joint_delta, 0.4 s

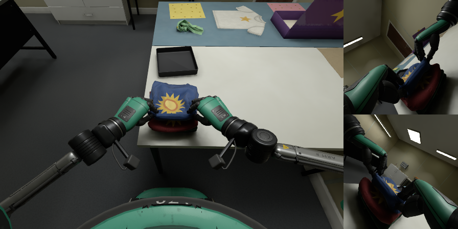R joints 33 70 -71 139 -31 -34 85, 392 -72 886, 48 33 -81, 67 47 58, 1, tips 16 38 124, 24 55 127, 5 53 127, -12 47 122, -28 49 109. L joints -10 47 -27 138 -1 -28 33, 392 63 886, 49 -33 -81, -67 46 -59, 1, tips 15 -36 124, 22 -54 127, 1 -51 127, -12 -47 122, -27 -49 110. Torso joints 259. Base. Head 0 51. Camera 121 0 1298, 54 0 -84, 0 -100 0

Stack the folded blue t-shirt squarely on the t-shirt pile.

R485502501504474496511499t503531485i495479491m500488494r500500500l500500500 L479499509505488511502499t504467484i497523490m504511494r500499500l500500500 B500500500 E500500
